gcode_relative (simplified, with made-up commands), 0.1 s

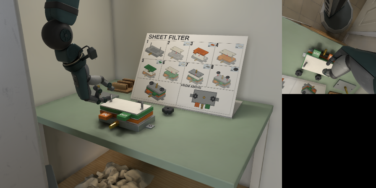R 185 -346 118, 22 -89 -41, 4 42 -90, 6, tips 15 32 124, 15 63 125, 7 43 71. Base. Camera -528 -105 361, 85 -42 -32, -45 -89 -2

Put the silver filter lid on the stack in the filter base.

G91 G1 X-0.2 Y0.6 Z8.0 A0.0 B0.0 C0.0 S6.7
M100 (middle) -1.0 0.1 0.7
